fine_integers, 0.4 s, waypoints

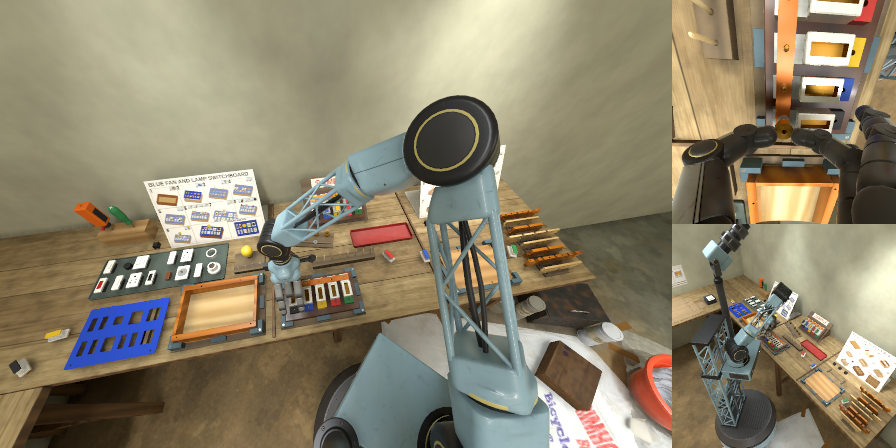R 181 580 79, -2 -2 -100, -70 -71 3, 16, tips 0 -21 158, 30 100 173, 0 19 161, -30 101 173. Base. Head 35 52. Camera 1 253 863, 50 35 -79, 58 -82 0
18136,58022,7918,28854,-11809,-157,1637,0,-2073,15808,3034,10038,17324,0,1894,16051,-3034,10050,17317,0,0,0,6156,9087

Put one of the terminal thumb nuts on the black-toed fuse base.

18132,58176,7522,28664,-11723,-498,122,0,-1765,15620,3034,10188,17266,0,1384,15764,-3034,10201,17259,0,0,4,6129,9086
